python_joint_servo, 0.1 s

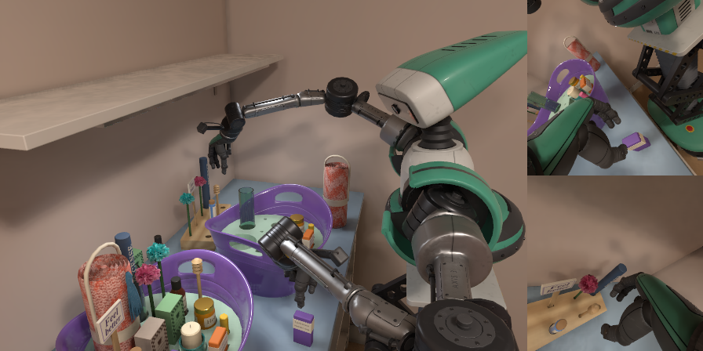R joints 123 26 -125 67 84 -72 81, 677 -235 224, 0 -1 -100, 76 -64 0, 48, tips 15 15 125, 24 78 126, 6 78 126, -10 40 66, -22 39 60. L joints 117 97 -115 138 116 -67 -58, 281 211 132, 0 0 -100, 7 100 0, 36, tips 15 -22 124, 24 -72 126, 7 -72 125, -10 -40 66, -21 -39 60. Torso joints 250. Base. Camera 135 889 684, 30 -88 -37, -95 -32 -2
right.servo_j([2.155, 0.451, -2.176, 1.172, 1.462, -1.249, 1.407])
right.gripper.move(0.048)
right.move_thumb(0.015, 0.015, 0.125)
right.move_index(0.024, 0.078, 0.126)
right.move_middle(0.006, 0.078, 0.126)
right.move_ring(-0.010, 0.040, 0.066)
right.move_little(-0.022, 0.039, 0.060)
left.servo_j([2.049, 1.687, -2.003, 2.417, 2.028, -1.169, -1.015])
left.gripper.move(0.036)
left.move_thumb(0.015, -0.022, 0.124)
left.move_index(0.024, -0.072, 0.126)
left.move_middle(0.007, -0.072, 0.125)
left.move_ring(-0.010, -0.040, 0.066)
left.move_little(-0.021, -0.039, 0.060)
torso.move(0.250)
base.move(0.000, 0.000, 0.000)

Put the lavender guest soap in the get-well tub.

right.servo_j([2.157, 0.451, -2.177, 1.177, 1.459, -1.249, 1.414])
right.move_index(0.024, 0.077, 0.126)
right.move_little(-0.021, 0.039, 0.060)
left.servo_j([2.011, 1.660, -2.031, 2.401, 2.017, -1.148, -1.091])
left.gripper.move(0.035)
left.move_index(0.024, -0.071, 0.126)
